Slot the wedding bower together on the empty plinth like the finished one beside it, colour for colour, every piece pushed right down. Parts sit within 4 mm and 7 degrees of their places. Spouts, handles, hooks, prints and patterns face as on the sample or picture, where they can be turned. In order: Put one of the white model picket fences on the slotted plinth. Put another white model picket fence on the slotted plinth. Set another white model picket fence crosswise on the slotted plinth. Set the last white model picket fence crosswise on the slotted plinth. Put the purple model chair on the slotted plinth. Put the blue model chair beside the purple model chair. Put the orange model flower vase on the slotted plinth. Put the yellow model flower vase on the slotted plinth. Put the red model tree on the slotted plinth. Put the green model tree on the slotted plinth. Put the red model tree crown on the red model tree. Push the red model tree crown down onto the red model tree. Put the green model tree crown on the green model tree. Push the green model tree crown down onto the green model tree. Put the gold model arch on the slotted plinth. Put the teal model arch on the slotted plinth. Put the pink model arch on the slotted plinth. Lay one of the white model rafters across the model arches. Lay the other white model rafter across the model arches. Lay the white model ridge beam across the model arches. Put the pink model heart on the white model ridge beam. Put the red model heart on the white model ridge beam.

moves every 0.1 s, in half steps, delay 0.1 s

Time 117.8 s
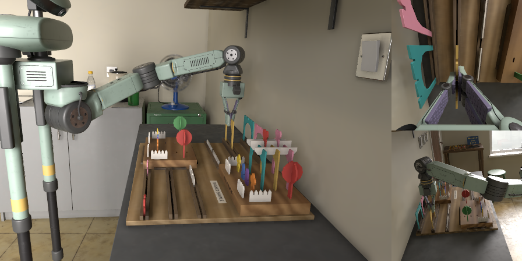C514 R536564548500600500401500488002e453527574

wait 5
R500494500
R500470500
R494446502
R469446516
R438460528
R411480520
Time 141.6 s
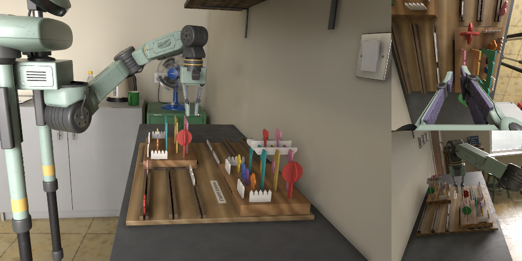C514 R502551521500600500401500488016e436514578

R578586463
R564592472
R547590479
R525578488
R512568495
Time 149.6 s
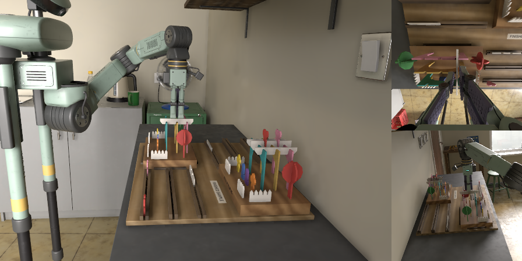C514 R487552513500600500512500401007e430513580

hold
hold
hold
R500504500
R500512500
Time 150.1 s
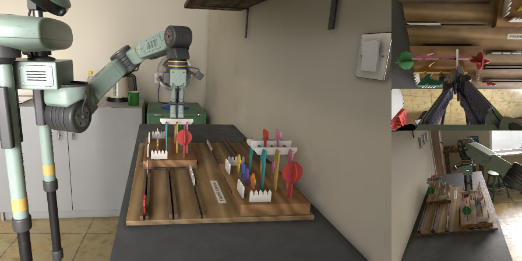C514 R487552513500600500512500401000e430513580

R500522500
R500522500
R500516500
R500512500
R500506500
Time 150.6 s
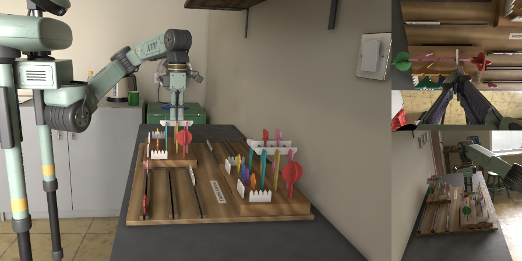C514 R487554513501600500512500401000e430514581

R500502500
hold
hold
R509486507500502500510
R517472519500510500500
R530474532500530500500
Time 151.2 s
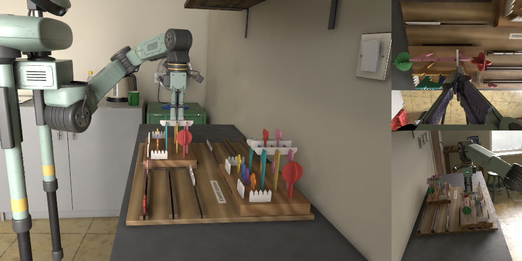C514 R488553514500600500512500401000e430513581

R541486543500552500500
R541500543500562500500
R537504540500564500500
R535506536500564500500e508512501
R532506534502564500500e500500500
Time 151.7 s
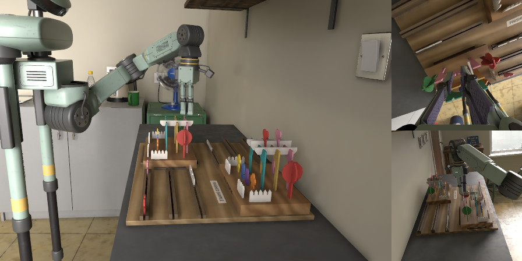C514 R497550524500600499467499405016e436522582

R530506534502564498500e496492498
R530508534500564498500e502506502
R533510536500564498500e502502500
R533514536500564500500e504504500
R535518538502564500500e510514501
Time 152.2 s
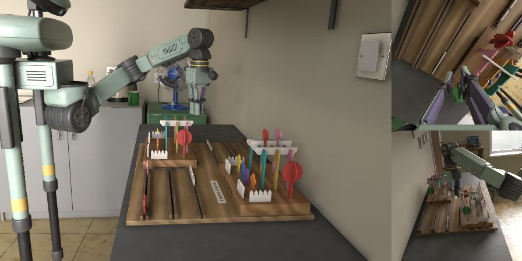C514 R506552533500600499420500440016e436522582

R539528539500562500500e510514501
R543550545500552498500e504514504
R539568543500538498500e505528508
R526584530502522498500
R513590511
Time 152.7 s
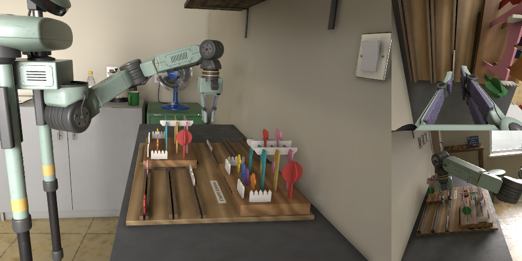C514 R516563545500600500401499485016e438526583

R502580500
R498570500
R498552500
R500536500
R500518498
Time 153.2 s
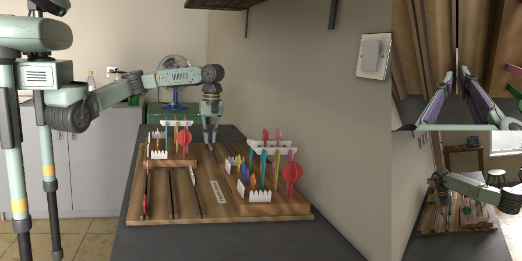C514 R517583546500600500401500488016e438536586

R500506500
hold
hold
R500500500500500500484
hold
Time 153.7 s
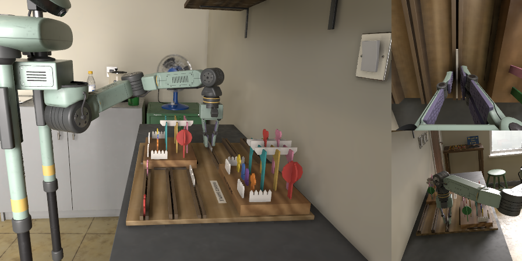C514 R517585546500600500401500488016e438537587

hold
hold
hold
hold
hold
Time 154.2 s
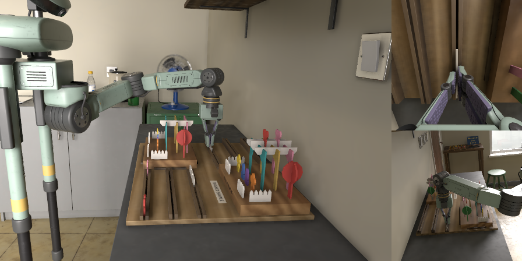C514 R517585546500600500401500488003e438537587

hold
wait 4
R500494500
R500476500
R500456500
R500430500
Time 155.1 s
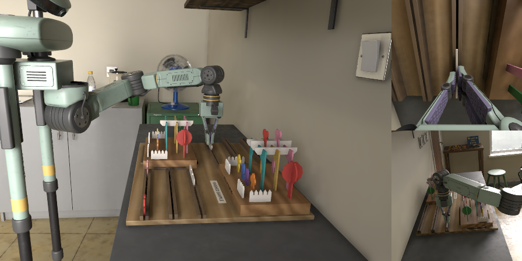C514 R517582546500600500401500488003e438536587

R496412498500498502500
R481406491500486502500
R465412484500472500500
R459430483500456500500
R459450483498444500500
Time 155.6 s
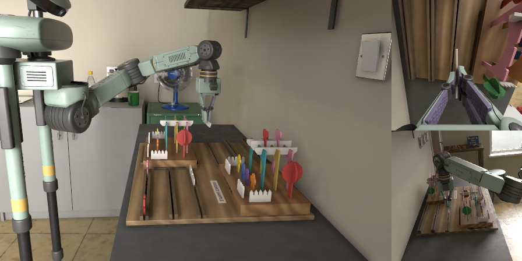C514 R512559544501600500403501474003e436525584

R463466485498440502500
R465472486500440502500
R467476486500440500500
R469478486500440500500
R469482488500440500500e478482500
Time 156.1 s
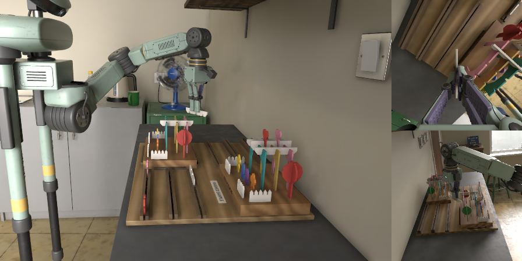C514 R503550540501600500432501427003e427514582

R469484488500440500500e484496505
R469486486498440500500e480494503
R467488486498440502500e482498503
R463490485500440502500e480498503
R459496483500442500500e483508509
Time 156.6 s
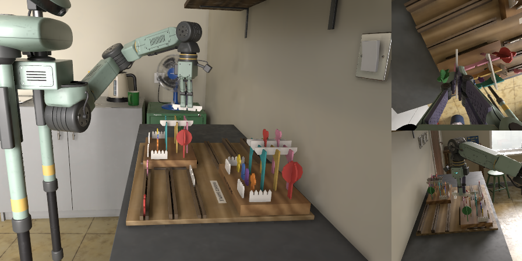C514 R494546536500600500481500402003e421511583

R459506483500454500500e481508511
R463516485498468502500
R475520490498482502500
R488518495
R496512498
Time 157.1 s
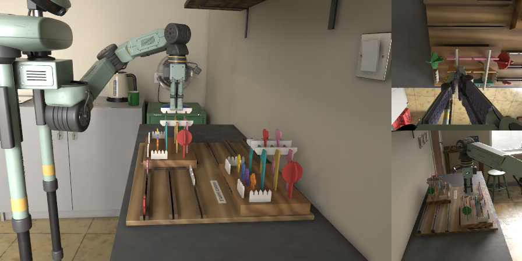C514 R485549532500600500513500401003e416512585

R500504500
hold
hold
R500506500
R500512498
R500514498
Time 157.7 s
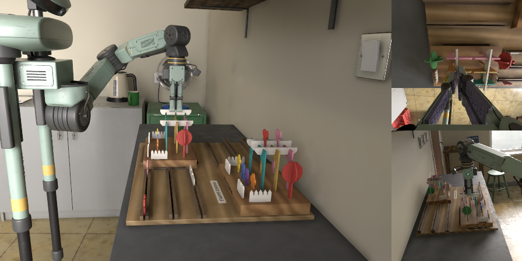C514 R485551532500600500512500401003e415513585

R500512500
R500514500
R500516500
hold
hold
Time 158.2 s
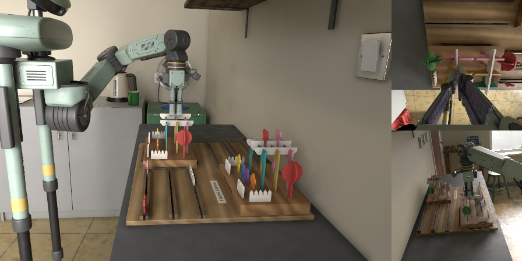C514 R485554532500600500512500401003e415514586

hold
R500502500500500500510
R500502500500500500507
hold
hold
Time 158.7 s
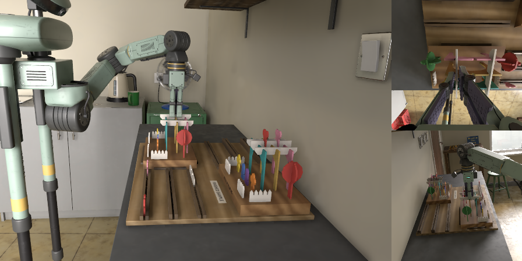C514 R485555532500600500512500401012e415514586

hold
R500500502
hold
R502498500
R502492500
R500484500
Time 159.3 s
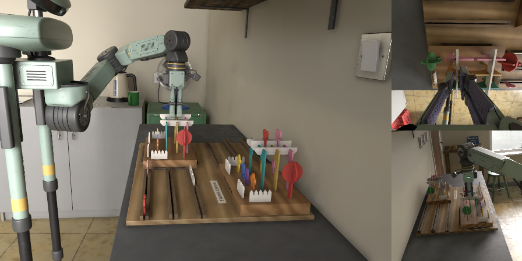C514 R485554532500600500512500401013e415514586

R498484500
R500490498
hold
R500500500
hold
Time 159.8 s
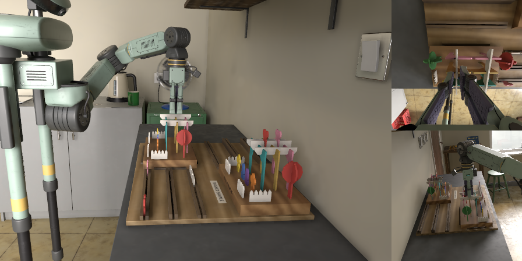C514 R485552532500600500512500401013e415513585

R500500500500500500487
hold
hold
hold
hold
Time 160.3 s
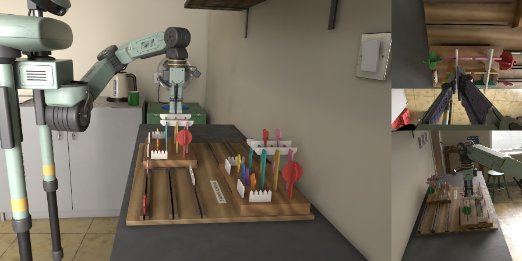C514 R485552532500600500512500401000e415513585

hold
R500502500
R500504500
R500512500
R500522500
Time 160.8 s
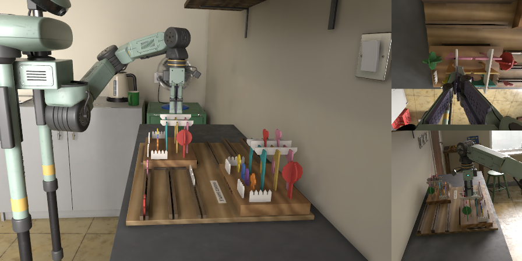C514 R485552532500600500512500401000e415513585

R500522500
R500516502
R500510500
R500504500
R500502500
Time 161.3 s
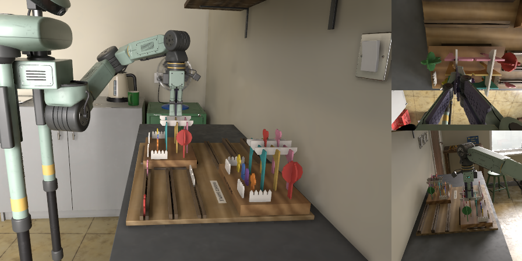C514 R485554532500600500512500401000e415514586

hold
hold
R501482492500500500510
R505464480500504500500
R513464449500522500500
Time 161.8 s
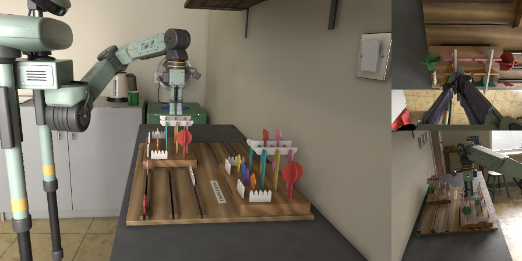C514 R485552531500600500512500401001e416513586

R523476420502542500500
R524494412500554500500
R522508416500562500500
R519514427500564500500
R519516431500564500500
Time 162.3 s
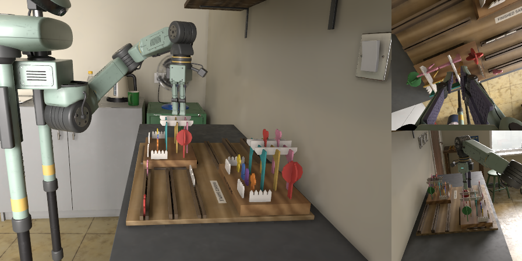C514 R490549511500600501468500405016e433511578

R517516433498564500500
R517516431498566498500
R517514433498564498500
R519514429500564500500
R519518425500564500500
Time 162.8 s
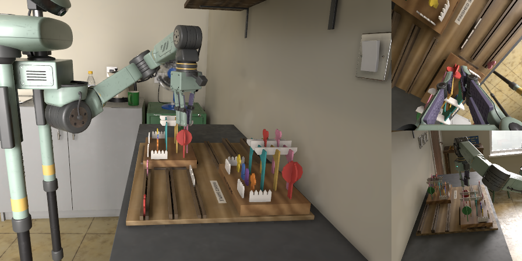C514 R495553492500600500420500440016e451516569

R521526420500564500500
R522542414498558500500
R524560412498546498500
R518574435498526498500
R510582463
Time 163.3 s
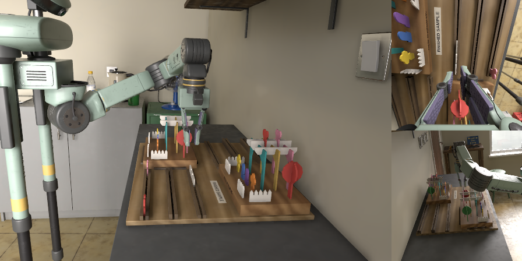C514 R501564470500600500401500487016e469523554

R503578486
R500566498
R500554500
R500538502
R500520500
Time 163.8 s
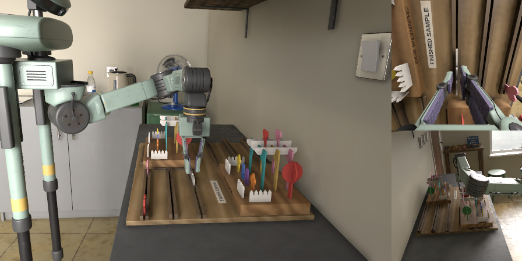C514 R502582467500600500401500488016e473532552

R500506500
hold
hold
R500500502500500500484
hold
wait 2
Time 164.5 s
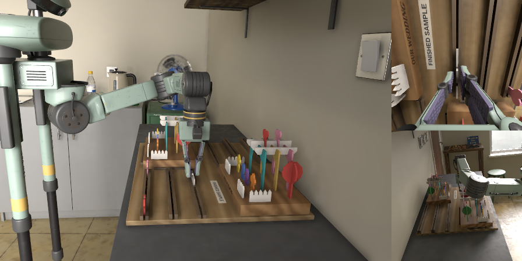C514 R502583467500600500401500488011e473533553

hold
hold
hold
hold
hold
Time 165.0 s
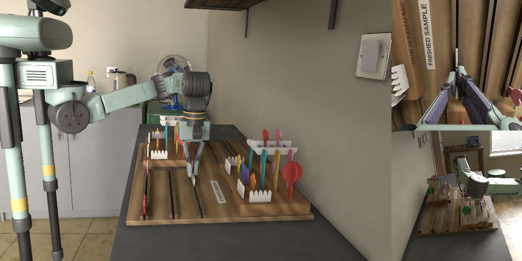C514 R502584467500600500401500488003e473533553

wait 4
R500498500
R500486500
R500466500
R500440500
R500416498
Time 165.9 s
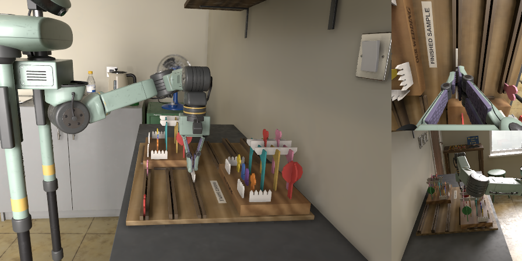C514 R502578468500600500401500488003e473531553

R498402502
R497400508e489460489
R492410529502490500500
R486426555502472500500
R481448571500454500500
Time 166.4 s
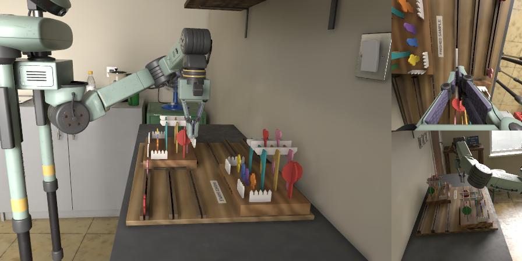C514 R500554471500600500402500483003e469521551

R481470571500444502500
R482484565500440502500
R484492559502440502500
R484496555502440500500
R484496555500438500500
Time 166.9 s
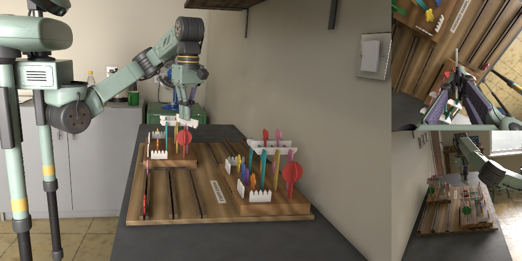C514 R496547489500600500424500436003e455514564

R484496553500440500500
R486496555500440502500e448490532
R486496555500442502500e464512533
R484496557500442500500e462512533
R482498561500442500500e448500532
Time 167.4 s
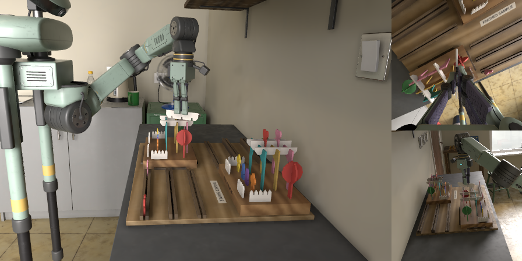C514 R491546504500600499470500405003e442511573

R480498565502442500500
R482502565502452502500
R484508557500468502500
R489512543500484500500
R492512529
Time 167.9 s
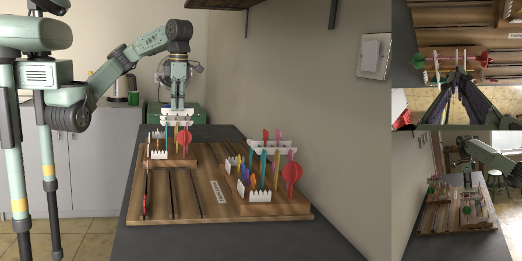C514 R487547520500600500511500401003e427511581

R495510514
R498506504500500500500
hold
hold
R500504500
R500510500
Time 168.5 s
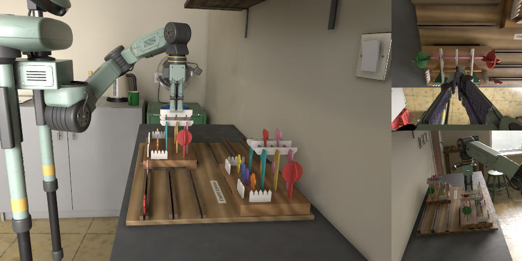C514 R486549523500600500512500401003e423513583

R500512500
R500510500
R500508500
R500508500
hold
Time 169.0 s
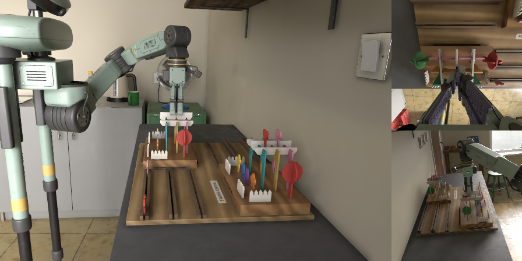C514 R486551523500600500512500401003e423514584

hold
hold
R500510500
R500516500
R500520500
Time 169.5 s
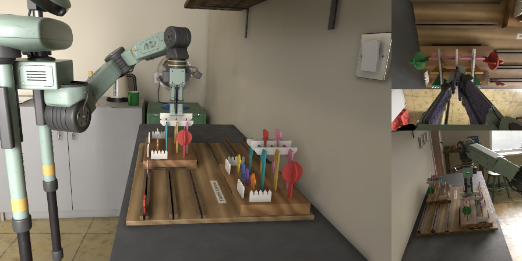C514 R486552523500600500512500401003e423515584

R500520500
R502516500
hold
hold
R502508500500498500510
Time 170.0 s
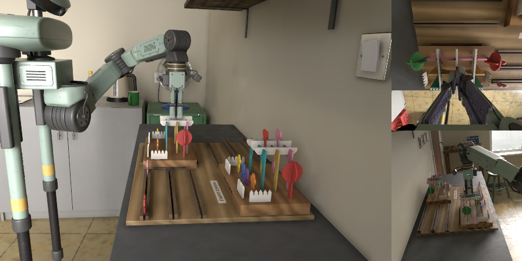C514 R486554523500600500512500401003e424516585

R502506500
R500500500500500500500
R500500502
R500498502
R500492500
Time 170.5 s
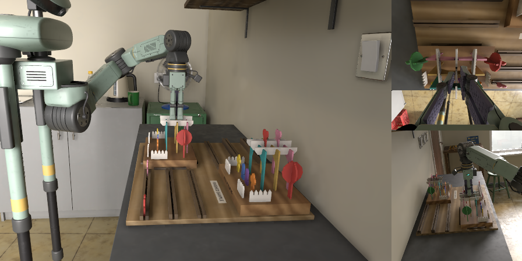C514 R486555523500600500512500401015e424515584

R498476496
R495462488500504500500
R488464465500518500500
R480476441500536500500
R475494434500552500500
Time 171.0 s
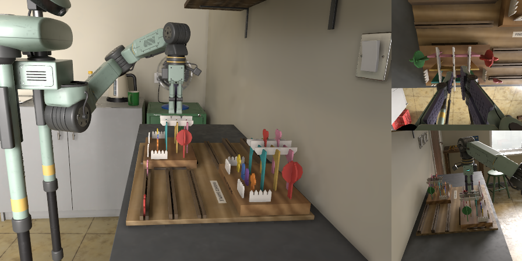C514 R485548520500600500507500400016e425513582

R478506439500560500500
R480512443500564502500
R480516445500564502500
R482518449500564500500
R483518453498562500500
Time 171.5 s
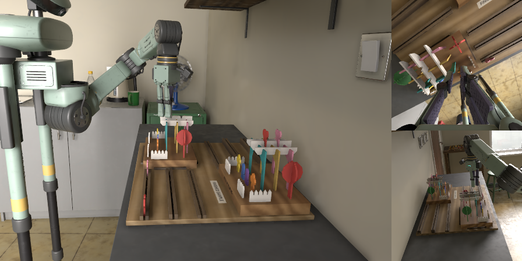C514 R479549503500600501454501411016e438516578

R483518451498562500500
R482518449500562500500
R480522445500564500500
R478528443500564500500e548514467
R476542436500562500500e542502465
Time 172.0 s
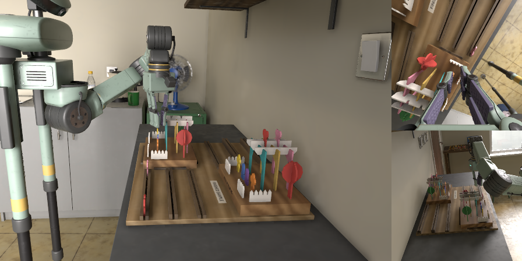C514 R474554490500600500413501451016e452522572

R475556432498554500500e543506461
R480570445498534502500
R487578463
R493574482498502500500
R498564494
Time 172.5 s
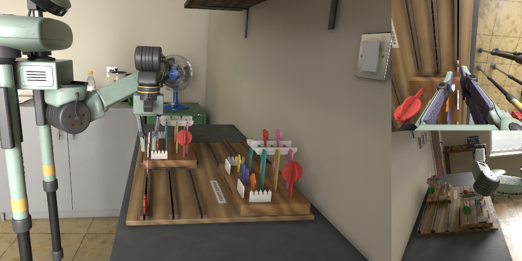C514 R469570475500600501401500488016e462525563

R500550500
R500534502
R500518500
hold
hold
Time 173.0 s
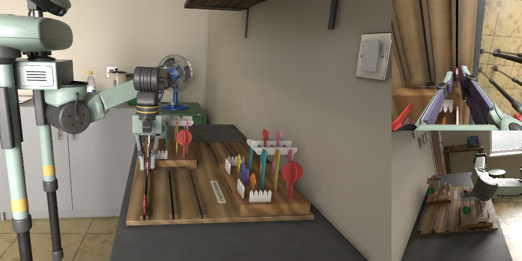C514 R468582474500600500401500488016e464530564

hold
R498500500500500500484
hold
R500500500
hold
hold
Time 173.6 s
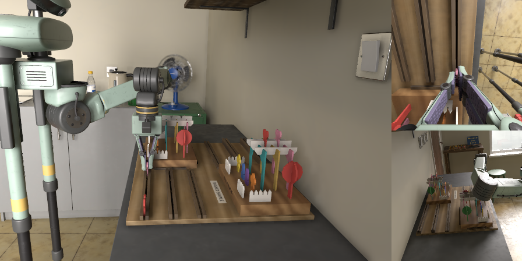C514 R468582474500600500401500488004e464530564

hold
hold
hold
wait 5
R500498500
R500486500
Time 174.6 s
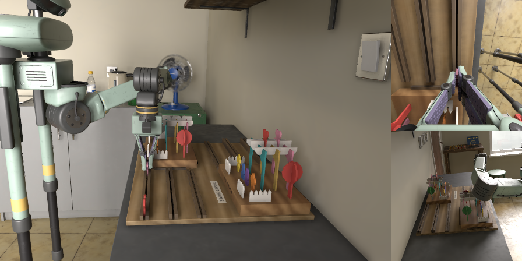C514 R468582474500600500401500488003e464530564

R500468500
R500442500
R500418500
R505408512
R514406529
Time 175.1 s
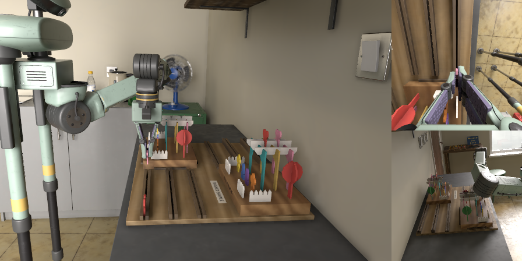C514 R468571474500600499401500488003e462525563

R526416552
R535428576e455490539
R542442591e439486548
R545454599e429482547
R547460603e429482543
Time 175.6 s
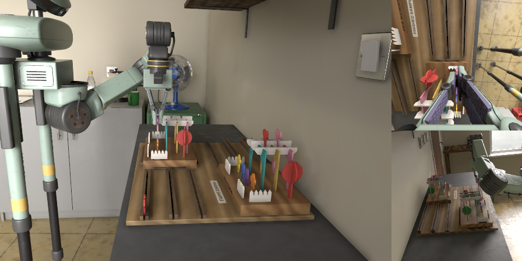C514 R475550489500600499401500488003e452521571

R545466599e434480533
R540474589e444480524
R536484582e459496521
R533498570e471504516
R526510554e471496512
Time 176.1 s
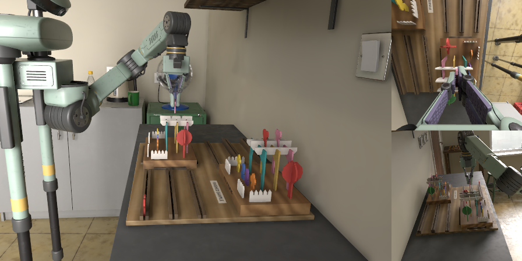C514 R486541514500600499401499488003e436517580

R517516539e472492508
R509518519
R505516508
R502508502
hold
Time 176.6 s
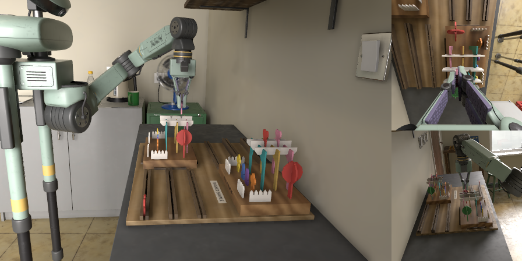C514 R490545523500600500401500488003e431518583

hold
R500506500
R500510500
R500510502
R500510500
